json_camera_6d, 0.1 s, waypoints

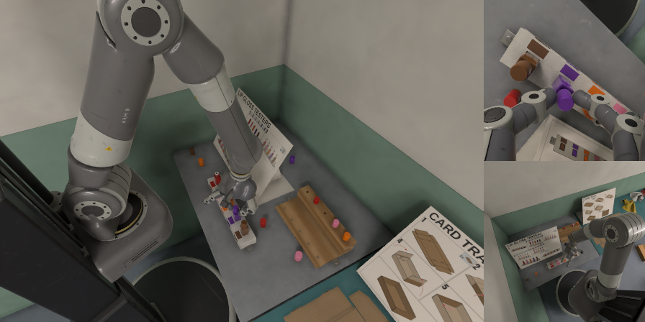R -19 162 868, -8 70 71, -87 -40 30, 19, tips 0 -22 176, 30 105 172, 0 21 178, -30 94 176. Base. Camera 831, -3 -70 -72
{"arm": {"position": [-0.019, 0.162, 0.868], "rotation": [-0.491, 0.590, -0.641, -0.868, -0.398, 0.298], "gripper": 0.019, "thumb": [0.000, -0.022, 0.176], "index": [0.030, 0.105, 0.172], "middle": [0.000, 0.021, 0.178], "ring": [-0.030, 0.094, 0.176]}, "base": [0.000, 0.000, 0.000]}

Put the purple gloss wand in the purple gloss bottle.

{"arm": {"position": [-0.019, 0.162, 0.868], "rotation": [-0.490, 0.589, -0.642, -0.867, -0.402, 0.294], "gripper": 0.032, "thumb": [0.000, -0.029, 0.176], "index": [0.030, 0.115, 0.165], "middle": [0.000, 0.027, 0.178], "ring": [-0.030, 0.111, 0.167]}, "base": [0.000, 0.000, 0.000]}
